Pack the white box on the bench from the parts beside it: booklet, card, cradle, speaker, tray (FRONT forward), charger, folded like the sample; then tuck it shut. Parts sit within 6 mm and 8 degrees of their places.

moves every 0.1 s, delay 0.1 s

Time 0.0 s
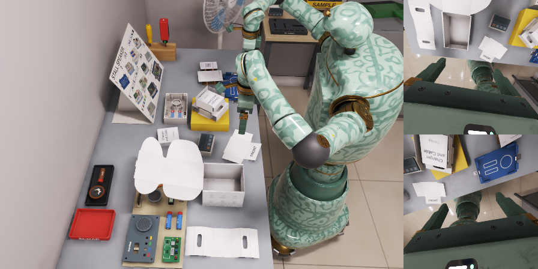C549 R551718541501600500516499599110e586671604 L535700442500600500515500599110e570666381

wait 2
L499500500500500501500
L497501501501501502500
R501499500 L494502503502501504500
R501499500 L491503504503501505500e501502498
L488503504503502507500e502502497
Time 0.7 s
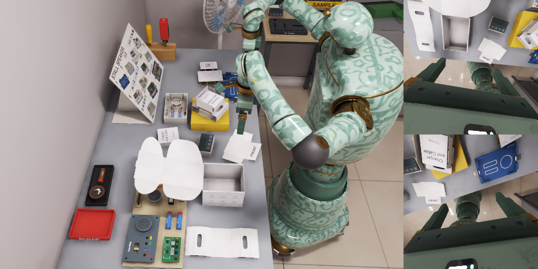C549 R551718541501600500516499599110e586671604 L534701443497600502516499599110e570667381

L485503505504503509500e502504496
L481503506505504512500e501507496
L478502507505505514500e502506495
L475500508505507516500e501509495
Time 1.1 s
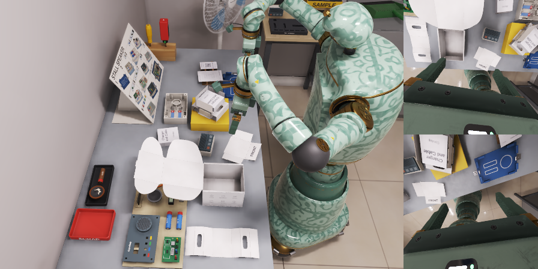C549 R551718541501600500516499599110e586671604 L527702445485599508520496598110e570668380

L472497509505508519500e502509494
L469495510505510521500e502510494
L467490511504512524500e504508493
L466485511503513527500e504511492
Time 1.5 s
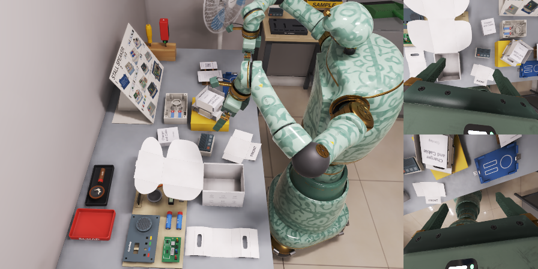C549 R551718541501600500516499599110e586671604 L515702448461591517533496594110e571672378

L467478511502515531500e505511492
L469473512500517534500e506510492
L473467513497518536500
L479462514494519538500
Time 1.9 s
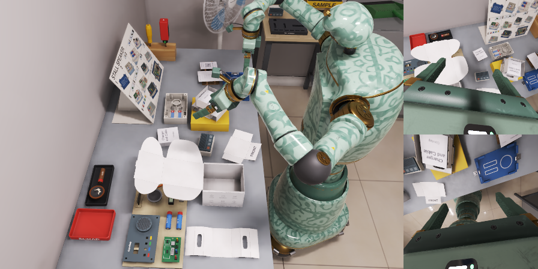C549 R551717541501600500516499599110e586671604 L501693453433567531551512585110e573675375

L486458515491520540500
L495455517489520543500e506512492
L505455518486520545500e507509492
L516457520483520545500e508508491
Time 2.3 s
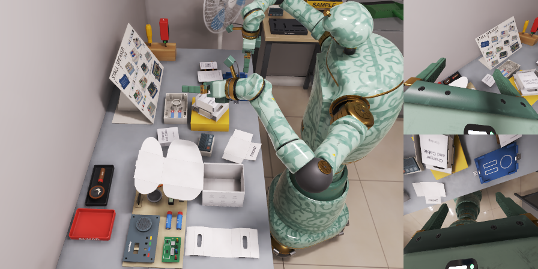C549 R551718541501600500516499599110e586671604 L495674460416522549552559562110e575681371

Re499501500 L525462521481520546500e509510492
L534468523479519547500e509511492
L542476523478518547500e509509493
L547487522477517547500
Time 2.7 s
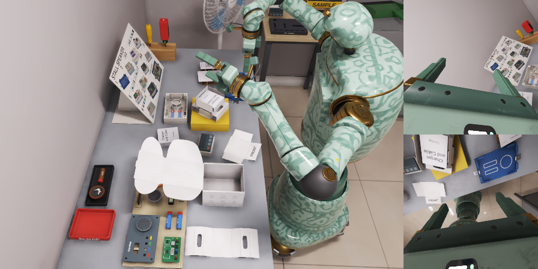C549 R551718541501600500516499599110e586671604 L506660469430487570512595529110e579685368

L550496521476517546500
L551507519476516544500
L550516516476515543500
L548524513476515541500
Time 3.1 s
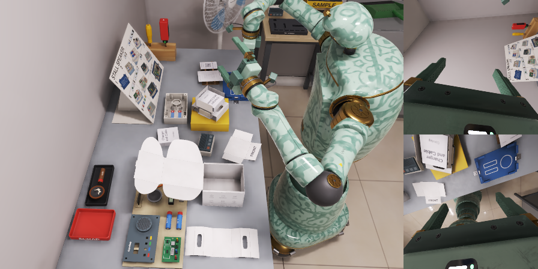C549 R551718541501600500516499599110e586671604 L524659477456478587460591502110e581687366

L544530509476514538500
L539535506477513536500
L533538502478513533500e506507497
L528539499479512530500
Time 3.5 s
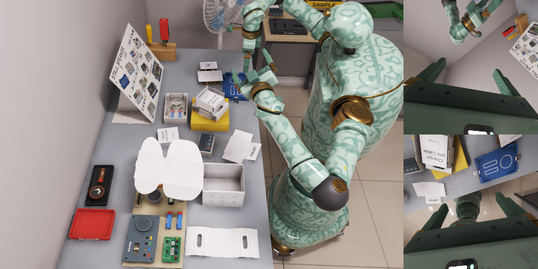C549 R551718541501600500516499599110e586671604 L542671481483494598416553489110e585689364

L522538495480511526500
L518535493482510523500
L515532493484509520500
L511528492486508517500
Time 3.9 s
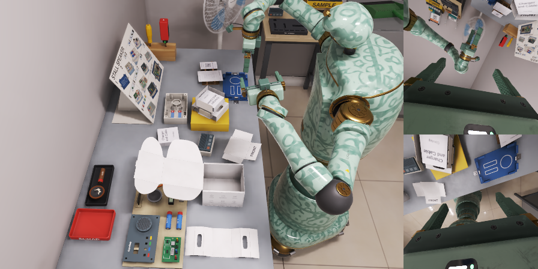C549 R551718541501600500516499599110e586671604 L552689479497521598401509495110e588691362

L508524492487506514500
L505519493490505511500
L504514494492504508500
L502509496495503505500
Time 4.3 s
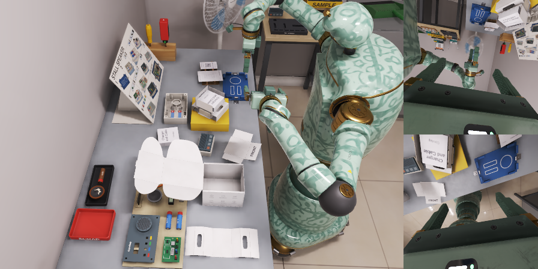C549 R551718541501600500516499599110e586671604 L555698476500536593401489504110e590691362

L501504498497501503500
hold
L501500500
hold
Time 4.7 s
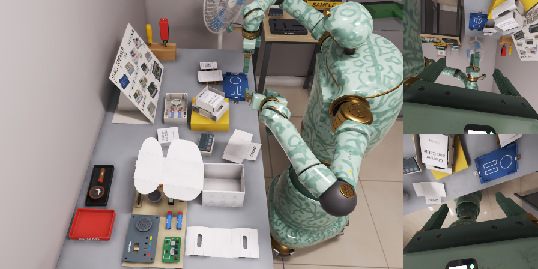C549 R551718541501600500516499599110e586671604 L556700475500540592401486506110e590691362

hold
B501499498
B504494492
B510487483
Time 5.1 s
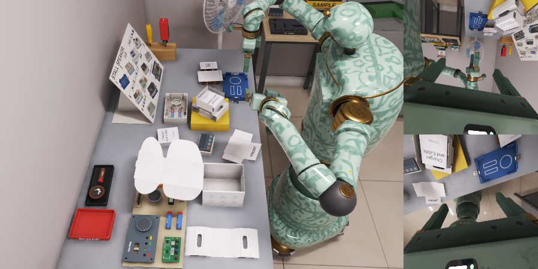C549 R551717542501600501517499599110e586671605 L555700476501540592401486507110e588691363

B515480473
B520474464
B522470459
B523469459
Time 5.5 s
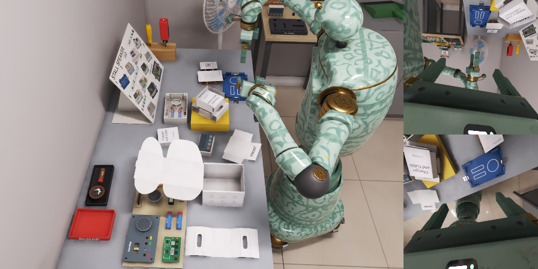C549 R551718560501600501525499597110e590671617 L549700494508540591402486515110e576691375

L501499500 B522471460
B520474463
B516479470
B511485480
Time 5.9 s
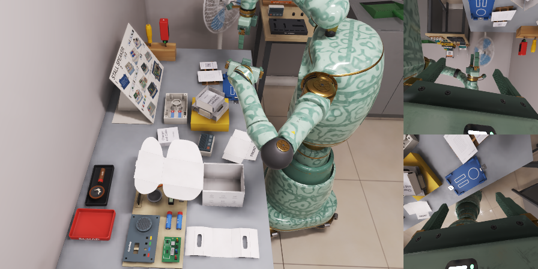C549 R552718585501600500536500593110e598671637 L543700519518540590404486526110e556691398

B505493491
hold
hold
hold
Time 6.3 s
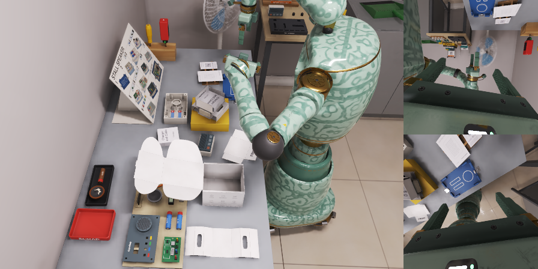C549 R554717589501600500538499593110e601671643 L543700524521540589405486528110e551691406

hold
R493511501500496502481
R484523499501492505500
R475534498501489507500
